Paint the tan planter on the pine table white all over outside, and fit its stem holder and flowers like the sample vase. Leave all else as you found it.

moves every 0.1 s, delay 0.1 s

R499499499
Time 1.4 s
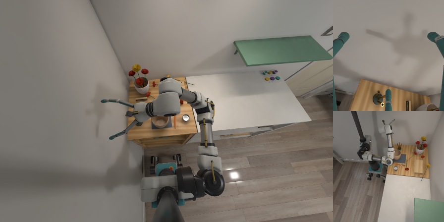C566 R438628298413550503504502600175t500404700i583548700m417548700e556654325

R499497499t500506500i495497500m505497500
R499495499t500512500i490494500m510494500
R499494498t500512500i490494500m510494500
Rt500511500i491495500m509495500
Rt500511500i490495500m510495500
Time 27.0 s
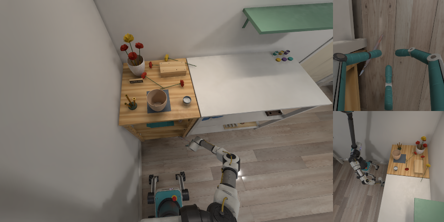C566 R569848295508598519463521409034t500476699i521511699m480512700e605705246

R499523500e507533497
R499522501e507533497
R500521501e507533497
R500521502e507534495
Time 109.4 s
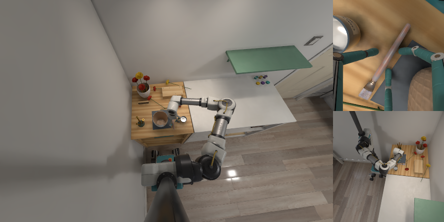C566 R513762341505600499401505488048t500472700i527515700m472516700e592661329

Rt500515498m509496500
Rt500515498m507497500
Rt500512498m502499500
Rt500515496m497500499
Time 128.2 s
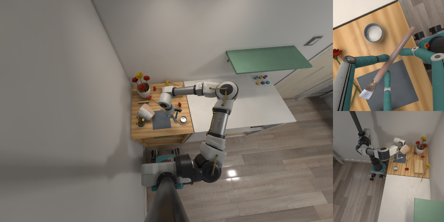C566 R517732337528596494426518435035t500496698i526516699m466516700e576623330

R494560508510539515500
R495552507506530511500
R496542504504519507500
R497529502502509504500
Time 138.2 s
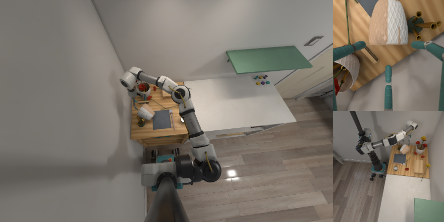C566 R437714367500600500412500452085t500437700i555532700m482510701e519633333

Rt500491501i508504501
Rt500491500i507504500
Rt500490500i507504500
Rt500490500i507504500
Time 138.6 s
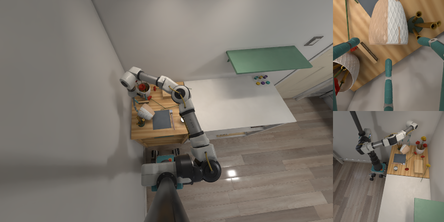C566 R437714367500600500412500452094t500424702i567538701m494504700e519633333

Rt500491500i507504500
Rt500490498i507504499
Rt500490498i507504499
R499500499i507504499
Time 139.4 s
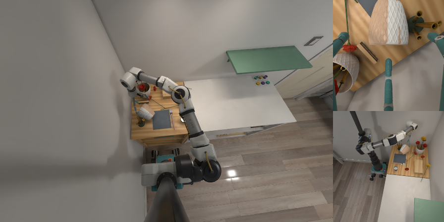C566 R437716367500600500412500452120t500403700i583548700m494503700e519634333

R501521498
R501522498
R502521498
R502521497
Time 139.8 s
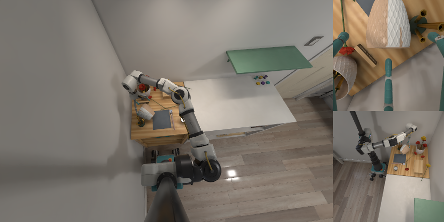C566 R437723367500600500412500452120t500403700i583548700m494503700e519637334

R503521496
R504520496
R507517495
R510512493
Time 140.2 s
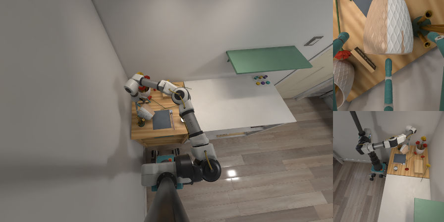C566 R438731366500600500412500452120t500403700i583548700m494503700e520641335

R514505490
R516498488
R517493488
R517491488
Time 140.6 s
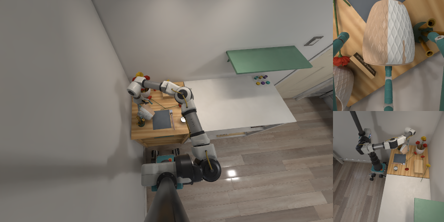C566 R443734364500600500412500452120t500403700i583548700m494503700e525641336

R517490488
R517490488
R517490488
R517490489500500500500e518488500
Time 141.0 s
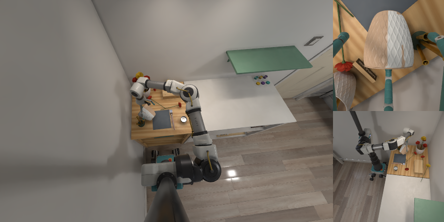C566 R449731360500600500412500452120t500403700i583548700m494503700e532637337

R517490488
R517492488
R518493487
R518494488
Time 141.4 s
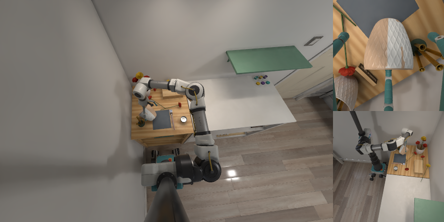C566 R455728357500600500412500452120t500403700i583548700m494503700e539632337

R518495487
R518495487
R518496487
R518498488
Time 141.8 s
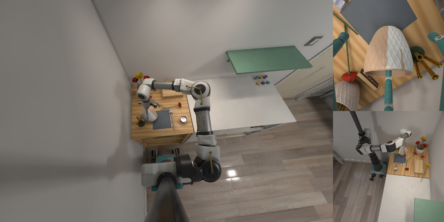C566 R461726353500600500412500452120t500403700i583548700m494503700e546630336

R518499487
R518500487
R518501487
R517502488
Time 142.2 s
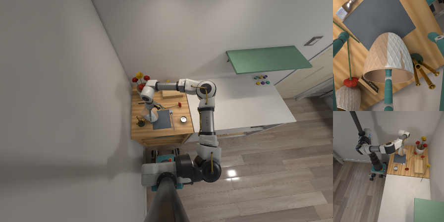C566 R468726349500600500412500452120t500403700i583548700m494503700e552628336

R515502490
R511501492
R506501495
R502500497
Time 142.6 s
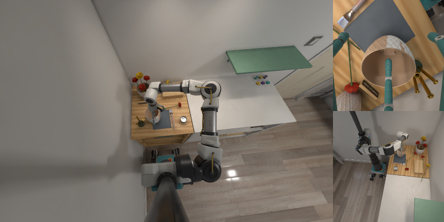C566 R473727345500600500412500452120t500403700i583548700m494503700e558627335

hold
hold
hold
hold
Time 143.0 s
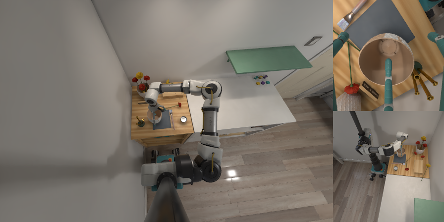C566 R474727345500600500412500452120t500403700i583548700m494503700e558627335

hold
hold
hold
hold
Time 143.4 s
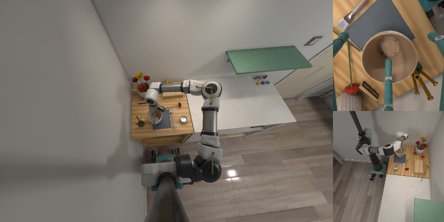C566 R474727345500600500412500452120t500403700i583548700m494503700e558627335

hold
hold
hold
hold
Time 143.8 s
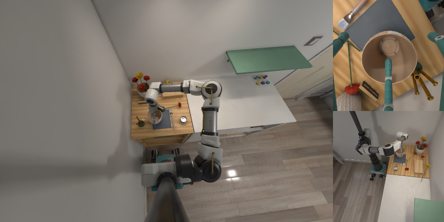C566 R474727345500600500412500452120t500403700i583548700m494503700e558627335

R499495499t500503500i498499500m476514500
R499489499t500509500i493496500m469518500
R498478499500497500500t500512500i490494500
R497471500500495500500t500511500i490494500m489506499
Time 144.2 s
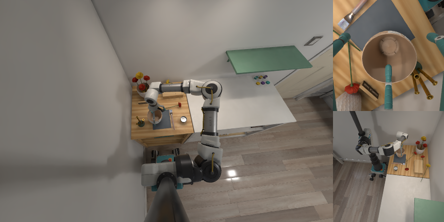C566 R474726345500600500412500452130t500408700i580546700m474515700e558627335

R493477501500493500500t500511500i490495500
R490489503500493500500t500511500i490495500
R491506502500494500500t500511500i490494500
R494516502500496500500t500511500i490494500
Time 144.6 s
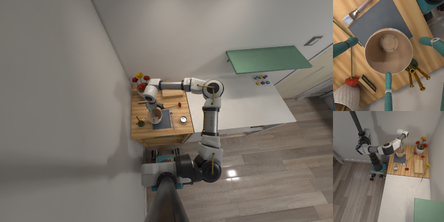C565 R472719346500600500416500446116t500424700i566538700m463521700e558624334

R497515500t500511500i490494500
Rt500511500i490494500
R499502499t500511500i490494500
Rt500511500i490494500
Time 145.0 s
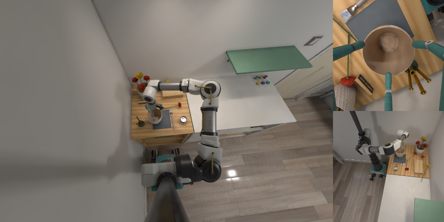C566 R471723346500600500418500443096t500440700i552530700m463521700e556627335

Rt500511500i490494500
Rt500500499i499499500m501499500
Rt500510499i488493499m513492498
Rt500504500i497499500m500501500
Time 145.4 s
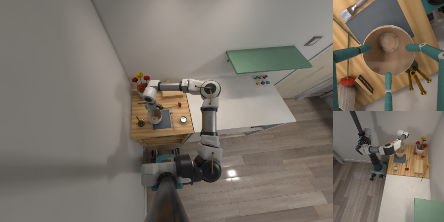C566 R471724346500600500418500443080t500451700i542524700m463521700e556627335

Rt500505500i497498500m496503500
Rm493504501
Rt500501500
hold
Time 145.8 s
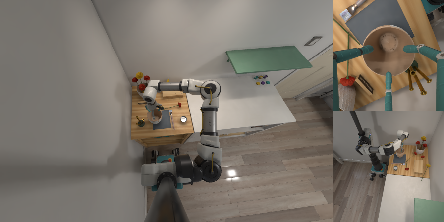C566 R471724346500600500418500443072t500457699i537521700m464521699e556627335

hold
R499506498t500496500i503502500m496502500
R499514498t500490500i508505500m492505500
R499518498t500489500i510506500m490506500
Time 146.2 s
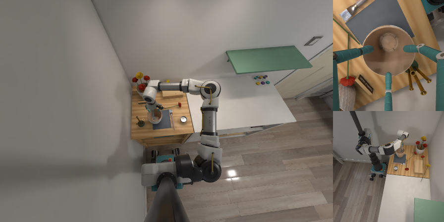C566 R471724346500600500418500443074t500456699i538521700m462522700e556627335

R499518499
R499515499t500497500
R499512499
R499508499
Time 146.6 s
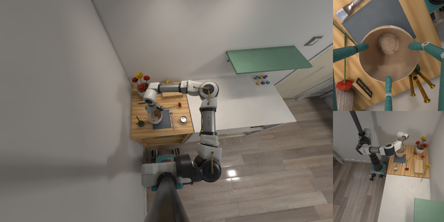C566 R471730346500600500418500443094t500446699i546526699m453527700e555630336

Ri503502500m498501500
R499499499t500497500i505503500m497502500
R499495499m496502500
R499492499i506503500m495503500
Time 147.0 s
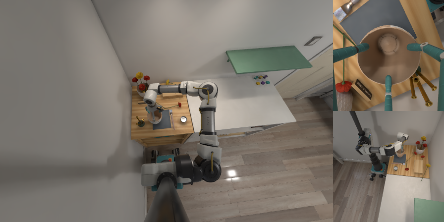C566 R471732346500600500418500443090t500447699i544526699m455526699e555632337

R499491499t500496500i506503500m495503500
R499493499i506503500m495503500
Rt500496500
Rt500495500i507504500m494504500
